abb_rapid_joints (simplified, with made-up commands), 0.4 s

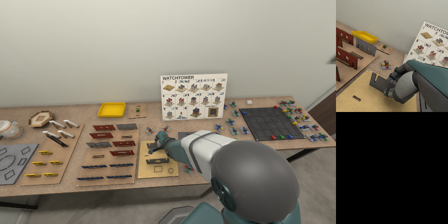R joints -78 31 122 -16 30, 145 536 49, -26 21 -94, 58 81 2, 14, tips 15 32 124, 24 61 125, 6 61 125. Torso joints 643. Base. Head 52 50. Camera -13 234 732, 39 51 -77, 79 -61 0
MoveAbsJ [-77.9,31.4,122.1,-15.6,30.1], v10, fine, tool0;
g_MoveTo 14.4;
Set_thumb [14.9,31.8,124.4];
Set_index [23.7,61.3,124.8];
Set_middle [6.3,61.2,124.8];
Set_torso [642.5];
Set_base [0.0,0.0,0.0];
Set_head [52.4,50.1];

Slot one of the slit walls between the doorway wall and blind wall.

MoveAbsJ [-78.0,27.3,122.2,-11.7,30.2], v60, fine, tool0;
g_MoveTo 14.1;
Set_thumb [14.9,32.1,124.5];
Set_index [23.8,62.1,124.8];
Set_middle [6.3,61.1,124.8];
Set_head [52.2,50.1];
